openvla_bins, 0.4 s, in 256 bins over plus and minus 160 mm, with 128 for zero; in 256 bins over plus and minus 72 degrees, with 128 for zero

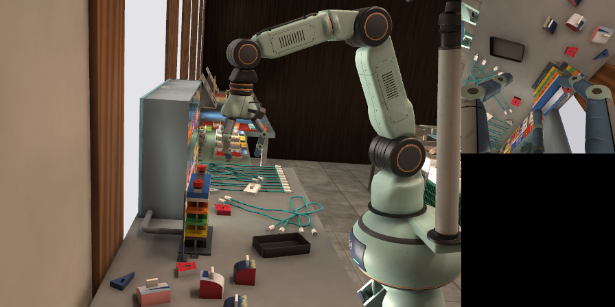R 17 -7 1170, -6 97 24, -100 -5 -7, 81, tips 0 -55 147, 40 23 146, -40 23 146. Base. Camera 577, 7 -97 -25

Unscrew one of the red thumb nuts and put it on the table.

110 128 150 124 199 145 100 128 139 122 122 125 121 134 125 121 128 128 128
